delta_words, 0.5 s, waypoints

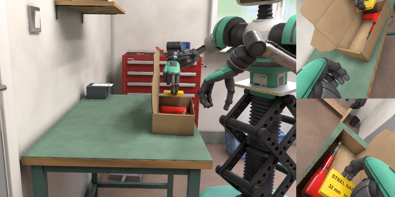R 124 251 1271, -4 100 -2, -9 -2 -100, 50, tips 15 14 124, 23 78 125, 6 79 125, -10 43 56, -22 42 51. L 226 216 873, 1 100 -1, 75 -1 -66, 40, tips 15 -19 124, 21 -74 125, 5 -74 125, -12 -75 122, -28 -77 109. Base. Camera 1152, 0 22 97, 100 -2 0

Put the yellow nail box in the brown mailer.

R left 30 down 21 near 172 tipaway 0 close 15t501518497i499491499m500491498r500499500l501500500 L down 1 near 1 tipaway 0 open 1t500501499i500501500m500501500r500501500l500500500 B500500500
